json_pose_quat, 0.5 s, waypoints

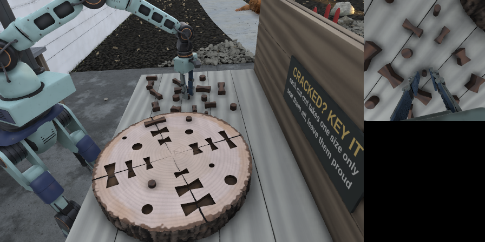R 503 431 35, 0 0 -100, -26 -97 0, 32. Base. Camera 903 -437 574, -37 72 -59, 91 40 -8
{"arm": {"position": [0.503, 0.431, 0.035], "rotation": [0.001, 0.991, -0.132, -0.001], "gripper": 0.032}, "base": [0.000, 0.000, 0.000]}

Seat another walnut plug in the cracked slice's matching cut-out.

{"arm": {"rotation": [-0.001, 0.991, -0.132, -0.001], "gripper": 0.000}}
